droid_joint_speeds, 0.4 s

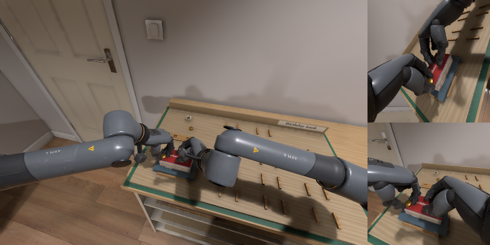R joints 43 55 -53 131 -152 67 -71, 457 25 93, 14 60 -79, 97 -23 0, 14, tips 17 32 124, 25 62 124, 6 62 125, -13 40 66. L joints 41 72 -55 138 55 -55 30, 460 87 88, -1 1 -100, -67 74 1, 15, tips 16 -30 124, 25 -61 125, 6 -61 125, -13 -40 67. Torso joints 618. Base. Camera 132 3 558, 73 2 -68, 3 -100 0

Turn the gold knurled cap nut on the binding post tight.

[0.00, 0.00, 0.00, 0.00, 0.00, 0.00, 0.00, 0.84, 0.000, 0.000, 0.000, 0.000, 0.000, 0.000, 0.000, 0.000, 0.000, 0.000, 0.000, 0.000, -0.06, -0.08, -0.01, 0.05, -0.33, -0.21, 0.47, 1.00, 0.002, -0.020, -0.006, 0.001, 0.009, -0.004, 0.000, 0.007, -0.004, 0.001, -0.001, -0.004, 0.000, 0.000, 0.000, 0.000]
